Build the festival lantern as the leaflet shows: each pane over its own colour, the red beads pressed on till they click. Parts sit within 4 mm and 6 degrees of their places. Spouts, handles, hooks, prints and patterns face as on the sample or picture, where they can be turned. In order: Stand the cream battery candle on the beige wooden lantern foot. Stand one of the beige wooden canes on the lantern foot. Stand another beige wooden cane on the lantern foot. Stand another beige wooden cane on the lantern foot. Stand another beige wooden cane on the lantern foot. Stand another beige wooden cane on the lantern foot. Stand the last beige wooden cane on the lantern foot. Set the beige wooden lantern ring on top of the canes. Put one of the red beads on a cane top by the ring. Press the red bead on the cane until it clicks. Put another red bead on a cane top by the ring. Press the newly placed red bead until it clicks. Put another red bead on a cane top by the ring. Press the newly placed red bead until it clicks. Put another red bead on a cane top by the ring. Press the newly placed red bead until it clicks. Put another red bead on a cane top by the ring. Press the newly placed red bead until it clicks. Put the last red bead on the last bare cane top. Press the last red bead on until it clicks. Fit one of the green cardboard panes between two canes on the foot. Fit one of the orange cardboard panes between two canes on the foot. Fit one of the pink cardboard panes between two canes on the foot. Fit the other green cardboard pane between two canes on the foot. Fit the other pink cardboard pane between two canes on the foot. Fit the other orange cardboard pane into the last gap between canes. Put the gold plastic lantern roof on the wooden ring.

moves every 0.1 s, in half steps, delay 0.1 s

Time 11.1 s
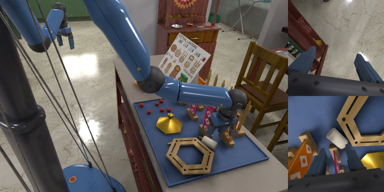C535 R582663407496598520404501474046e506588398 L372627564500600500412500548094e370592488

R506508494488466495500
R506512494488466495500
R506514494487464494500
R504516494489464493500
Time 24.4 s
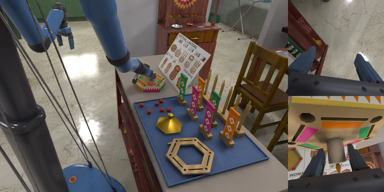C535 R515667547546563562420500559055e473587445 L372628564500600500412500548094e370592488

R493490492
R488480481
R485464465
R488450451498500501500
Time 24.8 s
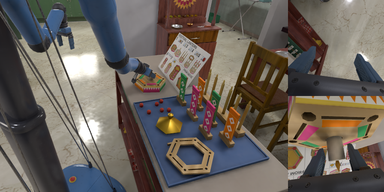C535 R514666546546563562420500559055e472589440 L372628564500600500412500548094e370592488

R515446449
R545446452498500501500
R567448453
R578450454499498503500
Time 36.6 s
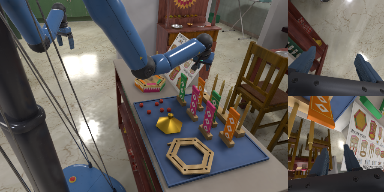C535 R585624492528580552412500548037e499589422 L372627564500600500412500548094e370592488

R573524451496514501500
R551528475498510501500
R528524497498506501500
R511516503
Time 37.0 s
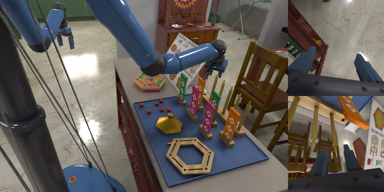C535 R599629484531582549416499555037e508584421 L373627564500600500412500548094e370592488

hold
hold
hold
R504512507
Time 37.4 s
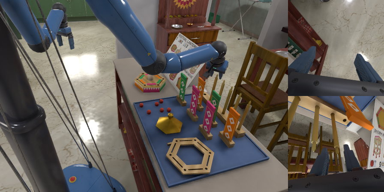C535 R600630485532582548417500555037e509583422 L372628564500600500412500548094e370592488

R509526516
R514538525
R517542528
R514538523
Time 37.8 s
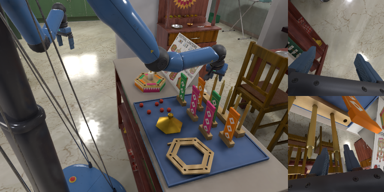C535 R602637488531582548417500555037e512581424 L372627564500600500412500548094e370592488

R510528518
R505514509
hold
hold
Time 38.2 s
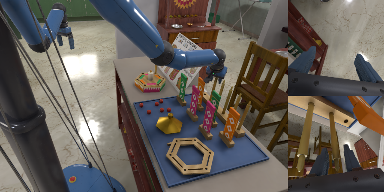C535 R604642492532582548417500555037e517576428 L373628564500600500412500548094e370592488

R499500498500500500463
hold
hold
hold
hold
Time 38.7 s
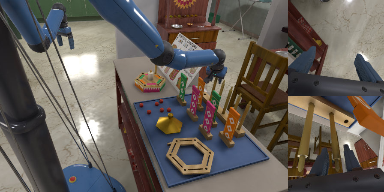C535 R604642492532582548417500555037e517576428 L372627564500600500412500548094e370592488

hold
hold
hold
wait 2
R500484500
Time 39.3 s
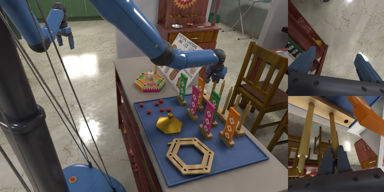C535 R604642492532582548417500555013e517576428 L372627564500600500412500548094e370592488

R500468500
R496446501
R489428506
R471434520
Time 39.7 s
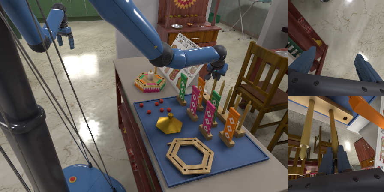C535 R604636492532582548417500555013e515578427 L373627564500600500412500548094e370592488

R449450537
R432462551
R422468557
R418470558
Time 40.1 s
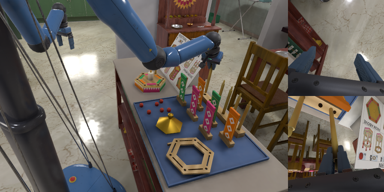C535 R594623499532582548417500555013e508582428 L372627564500600500412500548094e370592488

R418470558
R418472558
R418472558
R418474560
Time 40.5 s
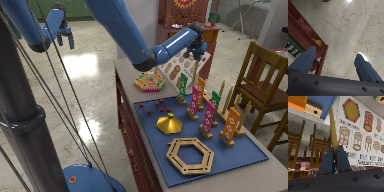C535 R576617512532582547417500555013e499586432 L372627564500600500412500548094e370592488

R418474560
R417476561
R418476560
R418478558
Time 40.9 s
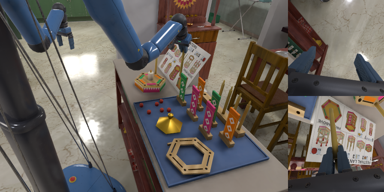C535 R558611525532582548417500555013e492586437 L372627564500600500412500548094e370592488

R416482559
R417492561
R417500561
R417512561
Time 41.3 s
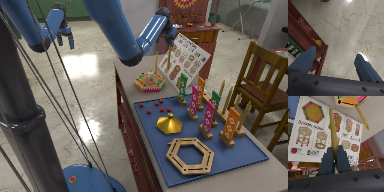C535 R539608538532582548417500555013e485585443 L372627564500600500412500548094e370592488

R418522558
R420532557
R422540557
R425546554
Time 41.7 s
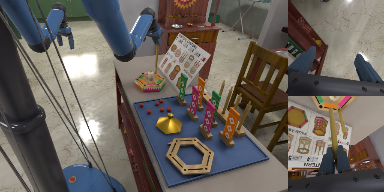C535 R523612550532582547417500555013e479583450 L372627564500600500412500548094e370592488

R428548551
R440550542
R454548532
R474542517
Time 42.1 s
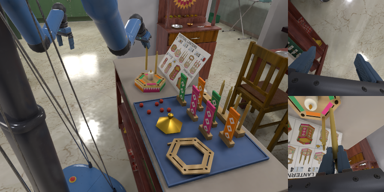C535 R506624563532582547417500555013e473579456 L372627564500600500412500548094e370592488

R489532506
R498516501
hold
R502498499
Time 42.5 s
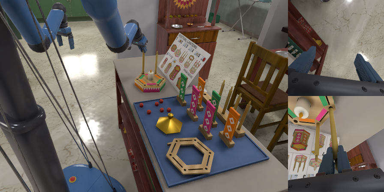C535 R502631565532582548417500555013e471577458 L372628564500600500412500548094e370592488

hold
hold
R500502500
R503506501
R503508501
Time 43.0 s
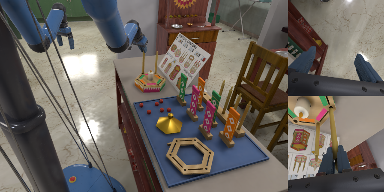C535 R502631565532582548417500555013e472577458 L372628564500600500412500548094e370592488

R500512500
R499516498
R500520500
R500528500
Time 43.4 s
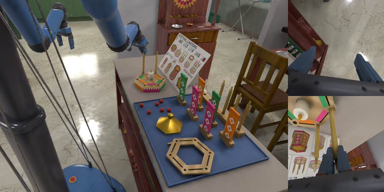C535 R502633566531582548417500555013e472577459 L372627564500600500412500548094e370592488

R502534499
R502538499
R502538499
R502536499
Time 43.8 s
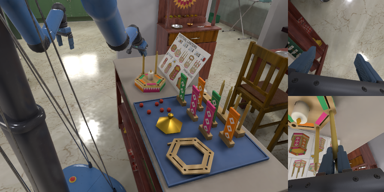C535 R502638566532582548417500555013e472576460 L372627564500600500412500548094e370592488

R502530499
R501520497
hold
hold
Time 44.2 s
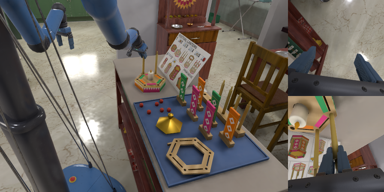C535 R502642566532582548417500555013e472575461 L372627564500600500412500548094e370592488

hold
R502514499
R501510497
R501506497
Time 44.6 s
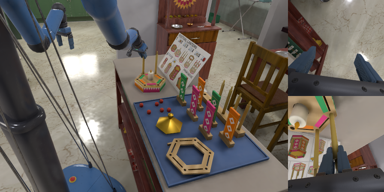C535 R502642566532582548417500555013e472575461 L372627564500600500412500548094e370592488

R499502498498500501517
R499500498
hold
hold
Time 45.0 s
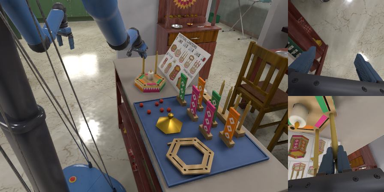C535 R502642566532582548417500555013e472575461 L372628564500600500412500548094e370592488

hold
hold
R499498498
R496488493
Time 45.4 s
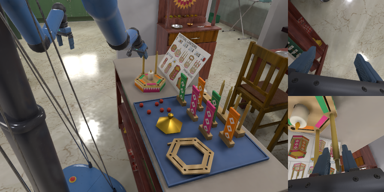C535 R502642566532582547417500555030e472575461 L372627564500600500412500548094e370592488

R491474486
R490456470
R494444454
R518452439
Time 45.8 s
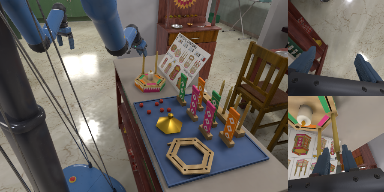C535 R501635561532582548417500555030e471580455 L372628564500600500412500548094e370592488

R550468433499500503500
R570482431497502503500
R580490430496502501500
R582492429496500501500
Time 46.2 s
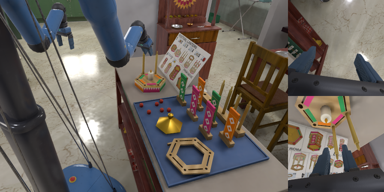C535 R511628546531583546417500556030e473587443 L372627564500600500412500548094e370592488

R580490428496500501500
R578490429496500501500
R578490431496500501507
R580492430
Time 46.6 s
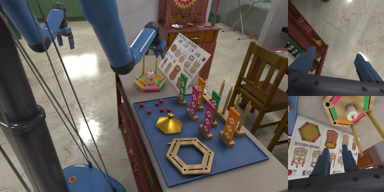C535 R529626531529585544417500555030e478591434 L372627564500600500412500548094e370592488

R580492430498500501500
R580494430497500503500
R581492432
R580494430
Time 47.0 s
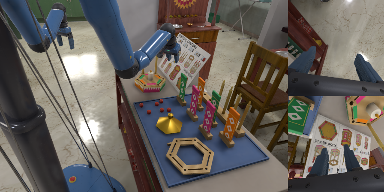C535 R547624515528586543416499555037e483592428 L372627564500600500412500548094e370592488

R580494430496502501500
R580494430
R581494432498500501500
R580496430496500501500
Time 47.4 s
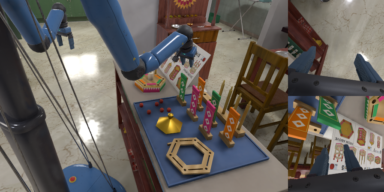C535 R565623500527587542417500555037e490592425 L372627564500600500412500548094e370592488

R581494432
R581496432498500501500
R581498432496500501500
R582506436494500502500
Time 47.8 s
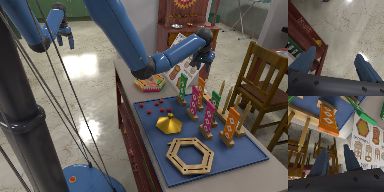C535 R583622485526588540417500555037e499589422 L372627564500600500412500548094e370592488

R583514439495500504500
R580520447495502504500
R569524459494502502500
R543526478
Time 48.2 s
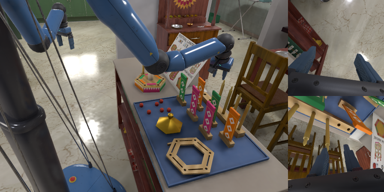C535 R601626472524590537417499555037e512582420 L372627564500600500412500548094e370592488

R522524495498500501500
R507514502
hold
hold
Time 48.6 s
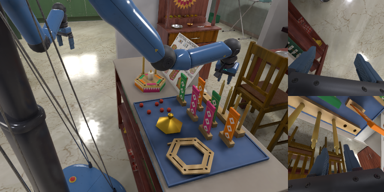C535 R606630471523591536417499555037e517578421 L373627564500600500412500548094e370592488

hold
R504514505
R508530512
R512542517
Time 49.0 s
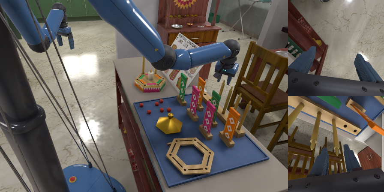C535 R606631471523591535417500555037e518578421 L372627564500600500412500548094e370592488

R512546519
R510542518
R508530512
R504516505
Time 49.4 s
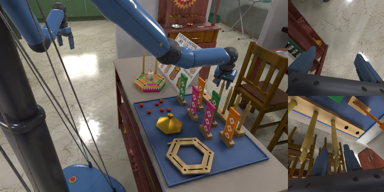C535 R608642475523591535417500555037e522573424 L373628564500600500412500548094e370592488

hold
hold
R500498500500500500463
hold
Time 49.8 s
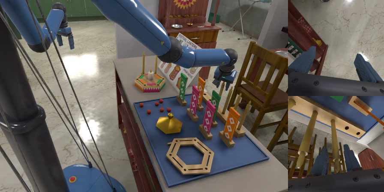C535 R609643476523591535417500555037e523571425 L372627564500600500412500548094e370592488

hold
hold
hold
hold
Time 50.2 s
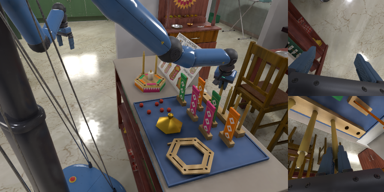C535 R609643476523591535417500555014e523571425 L372627564500600500412500548094e370592488

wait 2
R500484500
R500466500
R496444501
R490430507
